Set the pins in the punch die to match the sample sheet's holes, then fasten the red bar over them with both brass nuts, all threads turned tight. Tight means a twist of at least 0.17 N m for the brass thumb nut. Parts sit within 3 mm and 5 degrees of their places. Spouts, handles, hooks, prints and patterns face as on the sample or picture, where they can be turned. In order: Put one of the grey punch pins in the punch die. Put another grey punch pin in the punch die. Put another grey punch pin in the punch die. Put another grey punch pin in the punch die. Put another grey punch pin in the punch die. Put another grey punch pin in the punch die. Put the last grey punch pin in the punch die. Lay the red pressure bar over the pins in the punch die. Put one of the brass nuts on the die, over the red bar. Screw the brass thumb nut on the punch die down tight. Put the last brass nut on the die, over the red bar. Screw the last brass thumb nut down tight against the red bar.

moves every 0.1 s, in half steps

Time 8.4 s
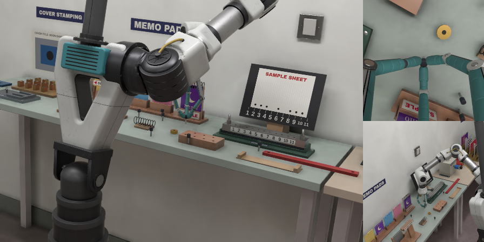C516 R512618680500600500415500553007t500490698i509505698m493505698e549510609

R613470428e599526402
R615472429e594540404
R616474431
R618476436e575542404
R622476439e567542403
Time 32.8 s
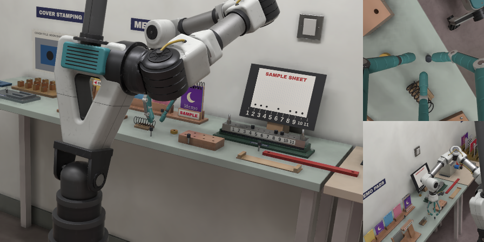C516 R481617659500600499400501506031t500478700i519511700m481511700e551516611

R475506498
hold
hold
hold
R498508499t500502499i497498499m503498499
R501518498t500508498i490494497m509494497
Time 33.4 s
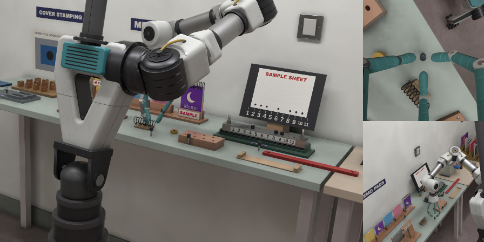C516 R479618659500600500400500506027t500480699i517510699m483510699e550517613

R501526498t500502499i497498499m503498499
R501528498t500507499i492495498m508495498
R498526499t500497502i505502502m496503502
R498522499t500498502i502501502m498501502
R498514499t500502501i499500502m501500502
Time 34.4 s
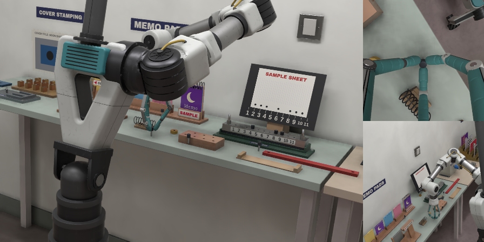C516 R480625659500600500400500506009t500489699i509505699m491505699e550520615

Rt500516494i480489491m520489491
hold
R502490501t500514495m519488491
R508474501
R531458503500494500500
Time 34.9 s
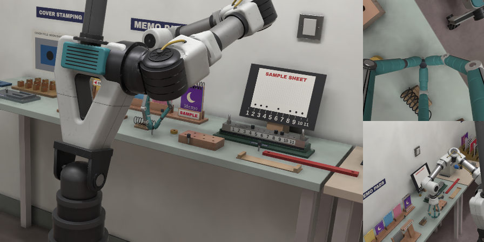C516 R481623659500600500400500506007t500490698i508504699m491505699e550520614

R563448503500488500500
R597452507500480500500
R623460508500474500500
R636468511500472500500e573516416
R641474510501470498500
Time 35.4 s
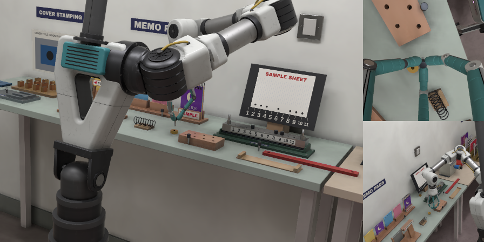C516 R502615661499600500400499491007t500490698i508504699m491505699e562520601

R643478511501470498500
R643480511501470498500
R643482511501470498500
R643480509501470498500
R641480510501470498500
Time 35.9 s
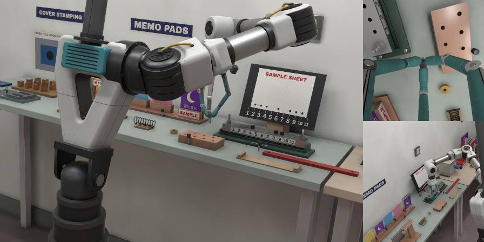C516 R532611663499600500405499470007t500490698i508504699m491505699e573525586

R643480511499472497500e525518454
R636486511499472497500
R626494509501474498500
R602504507501480498500
R571514504501488498500
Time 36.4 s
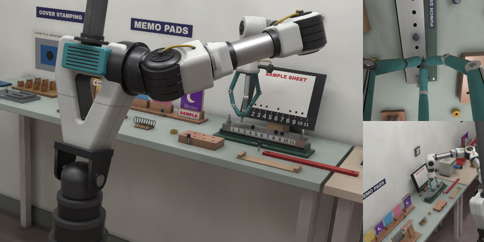C516 R558610665499600500411499453007t500490698i508504699m491505699e577529578

R539516503
hold
hold
hold
hold
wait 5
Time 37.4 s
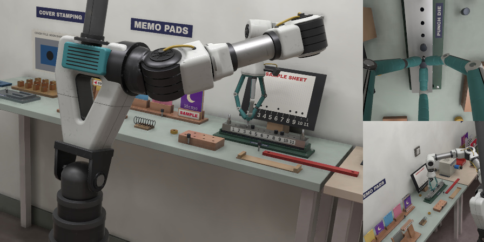C516 R562612665500600500412500452007t500490698i508504699m491505699e578531577

R494502498
R494508500
R494514500
R496518501
R498522499
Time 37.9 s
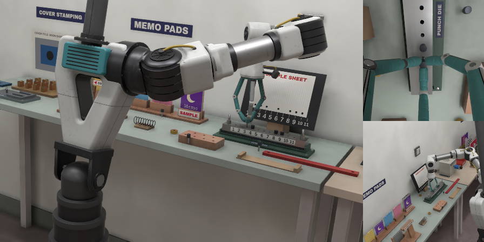C516 R562614665500600500412500452007t500490698i508504699m491505699e578532578

R498526499t500510497i485492494m515490494
R498520499t500503499i495497498m505497498
R498512499t500499500i501500500m499500500
Rt500499500i501501500m499501500
Rt500499500i501501500m499501500
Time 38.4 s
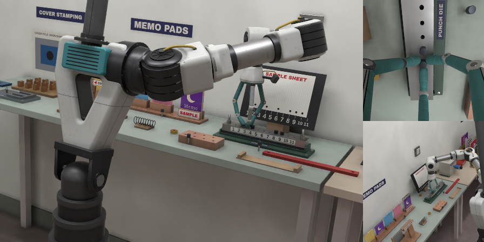C516 R562618665500600500412500452011t500488698i510506699m489506699e579534578

Rt500498500i502501500m498501500
Rt500497500i502501500
Rt500498500i503502500m498501500
Rt500498500i503502500m498501500
R496490499i503502500m498501500
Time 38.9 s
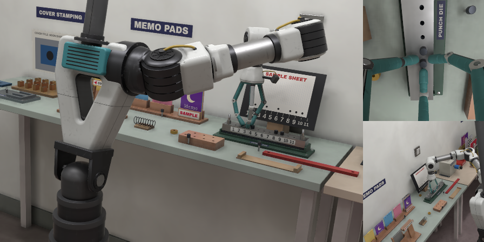C516 R562618665500600500412500452018t500484698i514508699m487508699e579534578

R492476497t500498501
R476458489
R449444477503500499500e499470480
R418450462505500498500t500498500i502501500m498501500
R391468448508500496500
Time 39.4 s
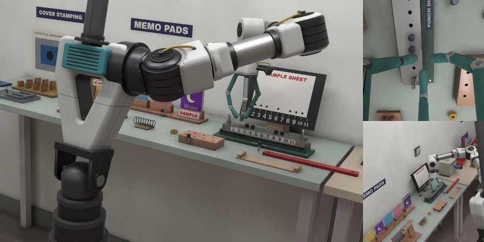C516 R553610661501600502412502452023t500482699i516509699m485509699e578529575

R375492440508500494500
R368508436508500496500
R366516435508500496500e494486500
R366522435506500496500e492482512
R371522439506500496500e485478524
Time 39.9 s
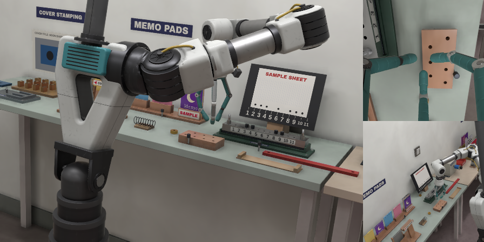C516 R528612649505600508412508453025t500481699i517510699m484509699e577525574

R380524442505500498500e483478530
R402522452504500499500e482488532
R427520465
R452514479
hold
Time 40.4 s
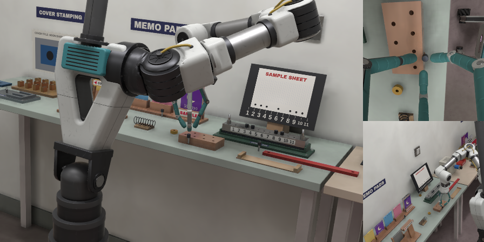C516 R511617642506599511412510453025t500481699i517510699m484509699e573521581

hold
hold
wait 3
R500508500
R502518501
R503526503
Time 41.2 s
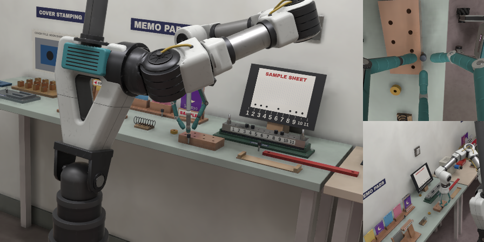C516 R511618642506599510412510453025t500481699i517510699m484509699e573522581

R501528503
R499524502
R499520502t500502500i498499500m502499500
R499514502t500505500i493496500m504498500
Ri496498500
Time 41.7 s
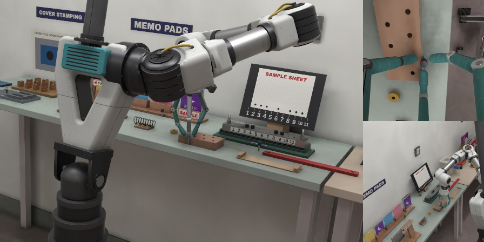C516 R511623642506599510412510453020t500483699i514508699m486508699e574525583

Rt500505500i496498500m504498500
Rt500505500i497498500m504498500
Rm504498500
Rt500503499i495497499m504497499
Rt500509496i488493495m512493495
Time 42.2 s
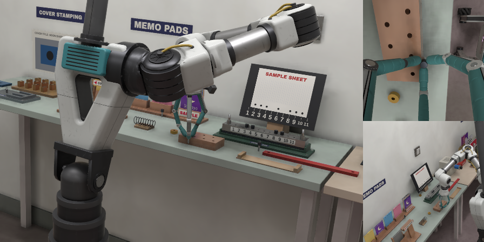C516 R511624642506599510412510453010t500489699i510506700m490506699e574525583

Rt500515494i481489491m519489491
Ri481489491m519489491
R496496499i481489491
R500484494
R504466482
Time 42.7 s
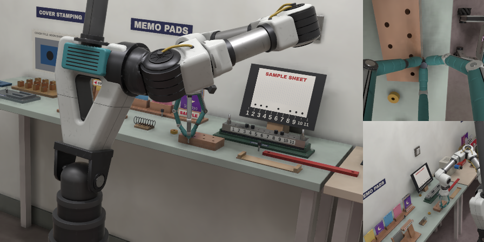C516 R511623642506599510412510453007t500491698i509505699m491505699e574525583

R514444460498504499500
R529430442497508503500e520486409
R558428457495512502500
R585438488494514504500
R602456535494516504500
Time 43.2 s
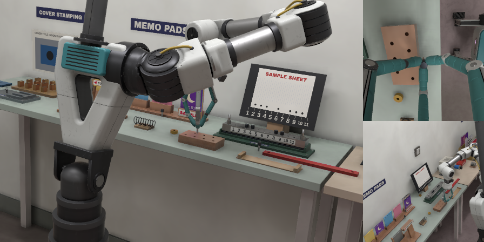C516 R520611635505600508410508458007t500491698i509505699m491505699e578523567

R607472568492516506500
R604484590492516504500e503512516
R600490602495514502500m520490491
R599494603495514502500
R597498603495514502500
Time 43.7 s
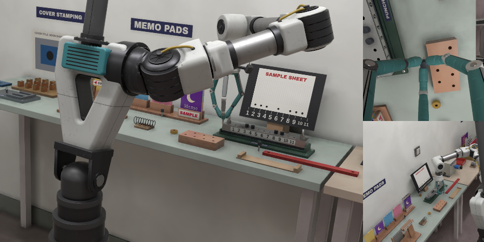C516 R541608651501600503406502467007t500491698i509505699m491505699e578526569

R591506594495514502500
R578512583497512501500
R555518560
R535522538501506498500e494510528
R515516518501502498500e496506516
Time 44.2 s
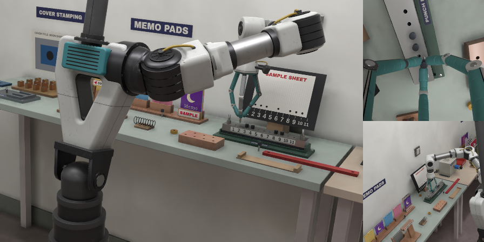C516 R556611667499600500403499474007t500491698i509505699m491505699e577529580

hold
R499500502
hold
hold
hold
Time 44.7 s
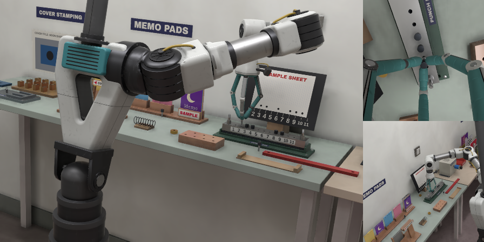C516 R558612668500600500403500475007t500491698i509505699m491505699e576529581

R496502499
R496508501
R496514501
R496518501
R496522499
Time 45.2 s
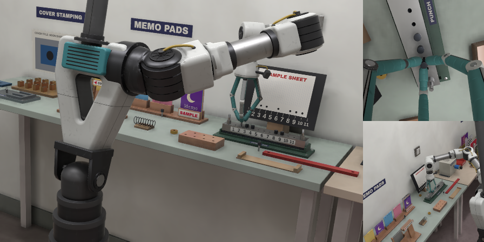C516 R557615668500600500403500475007t500491698i509505699m491505699e576530581

R496524499t500510497i485492494m515493494
R497520497t500503499i495497498m505498498
Rt500499500i501500500m499500500
Rt500499500i501501500m499501500
Rt500498500i501501500m499501500
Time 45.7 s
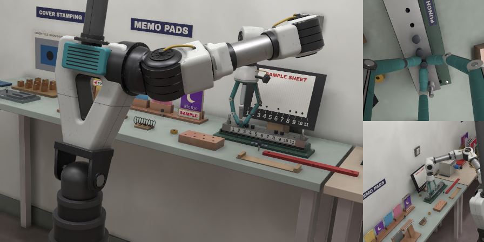C516 R557618668500600500403500475011t500489699i511506699m489506699e577532581

Rt500498500i502501500m498501500
Rt500497500i503501500m497501500
Rt500497500i503502500m498501500
Rt500497500m498501500
R497490501i501501500
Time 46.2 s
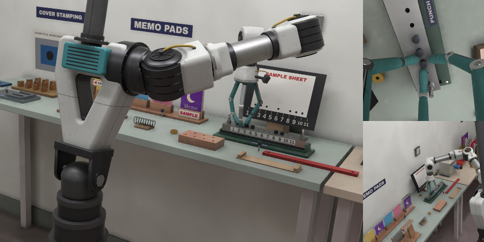C516 R557618667500600500403500475019t500484699i514508699m486508699e577532581

R496474501t500498500
R487450508502502501500i501500500
R471426517504506499500
R447422536504510499500t500498500i502501500m498502500
R418438558506514500500
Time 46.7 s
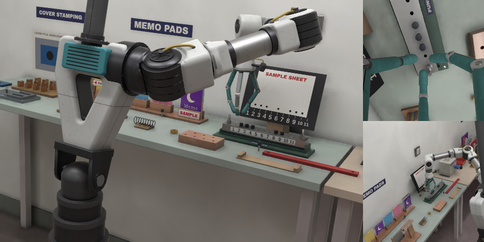C516 R552607671500600502402500478023t500482699i516509699m484509699e575528583

R397468574506514500500e457474574
R386494582506514500500
R383512583506514500500
R380518585508516501500
R380522585508516501500
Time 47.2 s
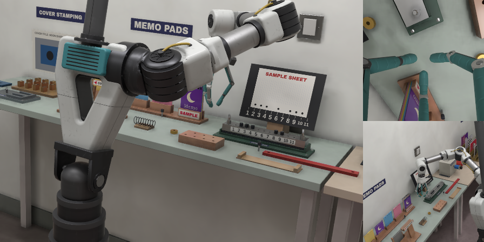C516 R530607689500600506401501489025t500481699i516509699m484510699e565524600

R381522583510514501500
R381524583510514501500
R383524583510514501500
R382524585508514501500
R381524583508514503500e409516582
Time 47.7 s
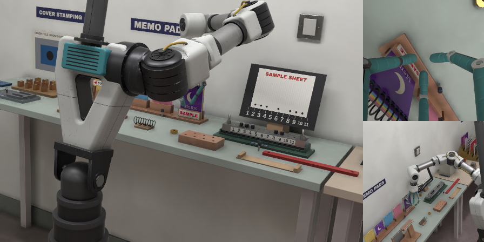C516 R507612707501599512400501499025t500481699i516509699m484510699e550527618

R386524580508514503500e410520574
R395524573508514503500
R414522561508510501500
R437520545
R460512528
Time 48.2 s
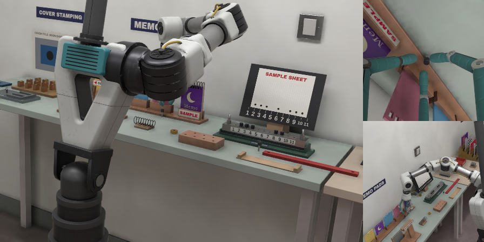C516 R488617720501599515400500506025t500481699i516509699m484510699e533530632

hold
R492502506
hold
R496498499500500500500
hold
R498500499
R498508499
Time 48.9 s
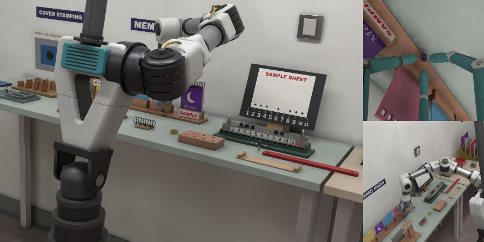C516 R487618722500599516400499506025t500481699i516509699m484510699e531531633

R498518499
R497526501
R497528503
R497526503
R497522501t500501500i498499500m501499500
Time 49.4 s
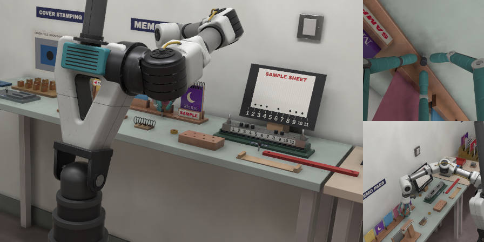C516 R487623722500599516400499506025t500481699i516509699m484510699e530534634

R497514501t500507500i496498500m506496500
Rt500509500m508495500
R498502499t500503500i496498500m503498500
Rt500503500i496498500m503498500
Rt500499500i499500500m499500500
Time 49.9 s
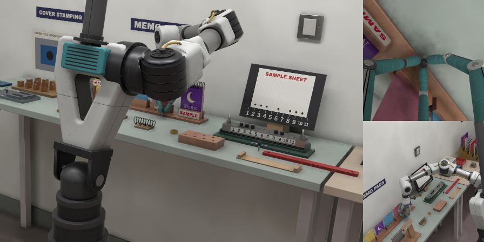C516 R487625722500599516400499506011t500489699i511506699m490506699e530535635

R498498499t500505498i494496497m508496497
Rt500511496i486492494m515491494
Rt500515494i481489491m520489491
R499490496t500514495
R503474491
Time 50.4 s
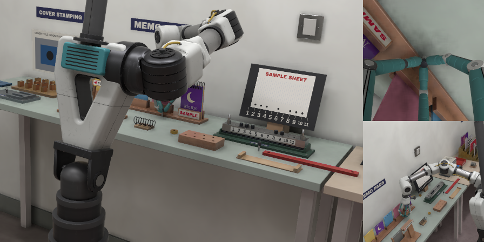C516 R487625722500599516400499506007t500491698i509506698m492505698e530535634

R517458476m518489492
R538448452
R560450428498500499500
R577456409
R583466398
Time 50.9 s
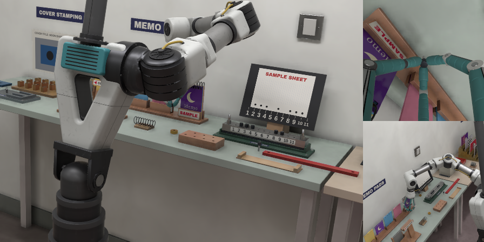C516 R497616710501599516400500506007t500491698i509506698m492505698e541528626

R587472393497500501500
R590476392496500501500
R590476392e587480399
R590478392e580484395
R589478394496500499500e575488391
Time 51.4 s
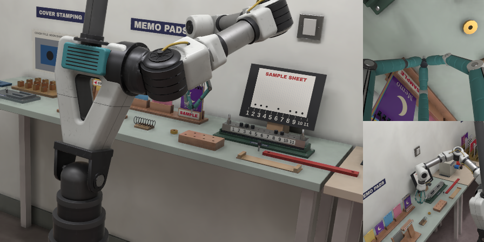C516 R516611688500599515400499506007t500491698i509506698m492505698e560522605

R592478397e572498388
R598480404496500501500e565506390
R606482411496500501500
R614486420
R621490431496500499500
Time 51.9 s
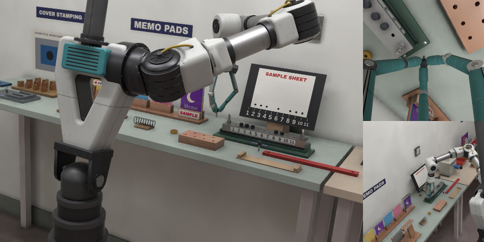C516 R538608669500599513400499506007t500491698i509506698m492505698e574523582

R625492443496500499500
R630494451e531526420
R632498458496500499500e525526430
R628504463e520528444
R618514468e516528455
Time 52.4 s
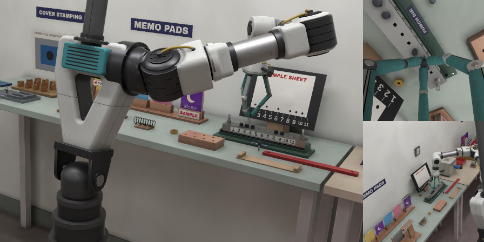C516 R564608660500599511400499506007t500491698i509506698m492505698e580528565

R594520476
R562524482
R531522490
hold
hold
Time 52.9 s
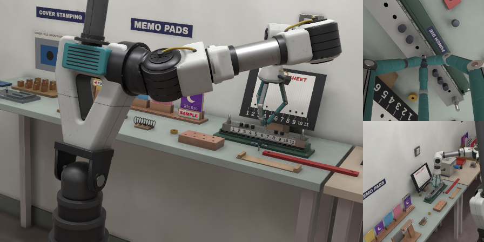C516 R575612657500599511400499506007t500491698i509506698m492505698e582532560

R498498499
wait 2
R497502501
R497506503
R497510503
R497514501
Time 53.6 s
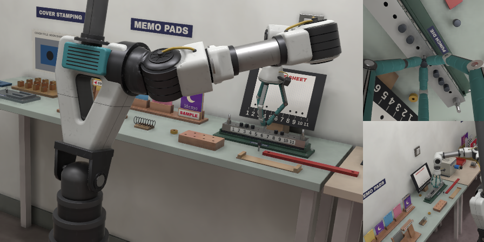C516 R575613657500599511400499506007t500491698i509506698m492505698e582532560

R498518499
R498522499t500510497i487491495m514492494
R498516499t500503499i496497498m505497498
R498510499t500499500i500501500m499500500
Rt500499500i501501500m499501500
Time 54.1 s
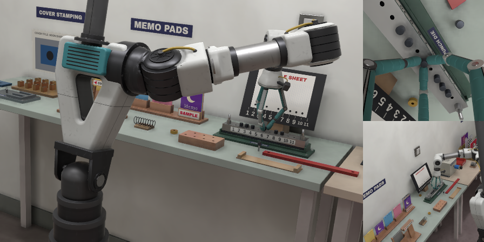C516 R576617657500599511400499506009t500489698i511506699m491505699e582534561

Rt500499500i501501500m499501500
Rt500498500i502501500m498501500
hold
Rm498501500
Rt500498500i501500500m497502500
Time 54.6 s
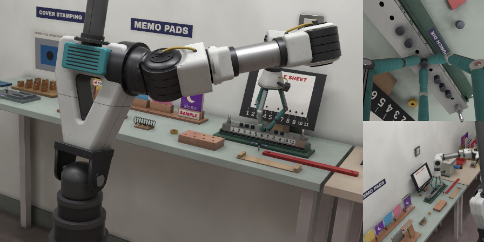C516 R576618657500599511400500506015t500487698i513508699m488507699e582534561

R496490499t500497501i502501501
R495476496t500497501m498501501
R489466477496502501500t500498501
R480468448489508500500
R472482424485514501500t500495500i505502500m496503500
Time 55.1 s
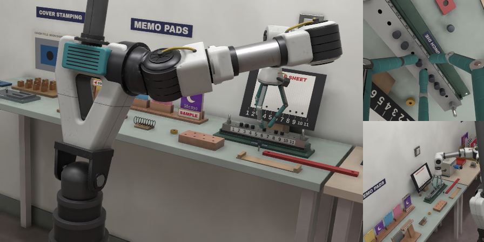C516 R574614652500600508400499509021t500483699i515509700m485508700e582533559

R468506412483516500500t500495500
R471520420485514501500e504506459
R475526438i501501500
R484520460m499500500
hold
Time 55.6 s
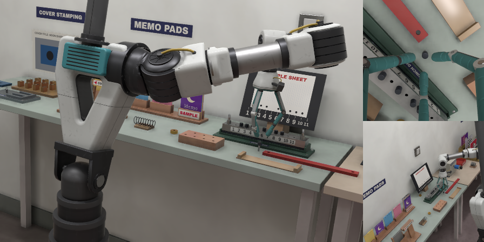C516 R569617639500600500401500516031t500478699i519511700m481511700e583533551

hold
hold
hold
R496508499t500502499i497498499m503498499
R496518499t500507498i490494497m510494497
R496526499t500502500i497498499m503498499
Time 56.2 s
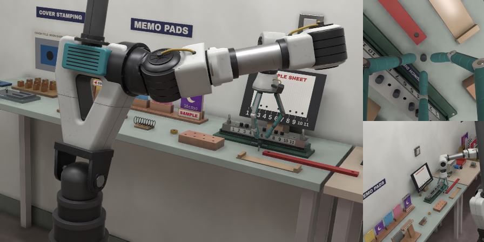C516 R569619638500600500401500516023t500481698i515509698m485509698e583534551

R498528499t500507499i492495498m508495498
R498524499t500498501i504503502m496503502
R498520499t500499501i501501502m498501502
R496514499t500502502i499500502m501500502
Rt500504500
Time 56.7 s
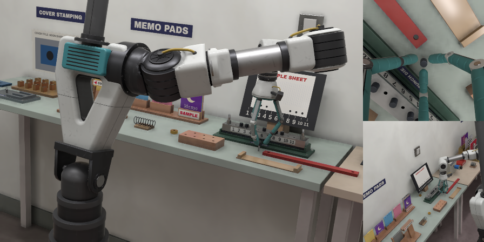C516 R569624638500600500401500516019t500484700i513508700m487508700e583536551

R496502499t500505500i495497500m505497500
Rt500503499i496498499m503498499
R498498499t500508497i491494496m509494496
Rt500513495i484490492m516490492
Rt500516494i480488491m520488491
